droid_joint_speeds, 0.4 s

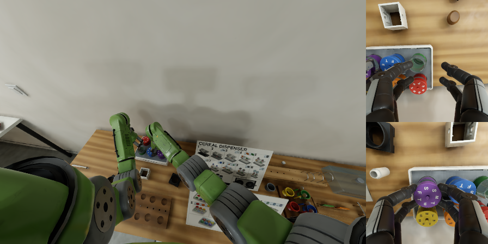R joints -48 40 13 32 148 102 108, 458 222 104, 0 -1 -100, 3 100 -1, 39, tips 18 -26 146, 18 29 146, -18 28 146, -18 -26 146. L joints 28 15 6 91 122 146 -2, 463 404 143, 0 -1 -100, 10 100 -1, 57, tips 18 36 146, 18 -36 146, -18 -36 146, -18 36 147. Torso joints 819. Base. Camera 110 16 881, 63 10 -77, 16 -99 0

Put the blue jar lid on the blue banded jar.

[0.00, 0.10, -0.17, -0.08, 0.10, -0.21, 0.09, 0.81, 0.000, 0.000, 0.000, 0.000, 0.000, 0.000, 0.000, 0.000, 0.000, 0.000, 0.000, 0.000, 0.00, 0.01, -0.01, -0.01, 0.01, -0.01, 0.01, 0.55, 0.000, 0.000, 0.000, 0.000, 0.000, 0.000, 0.000, 0.000, 0.000, 0.000, 0.000, 0.000, 0.000, 0.000, 0.000, 0.000]
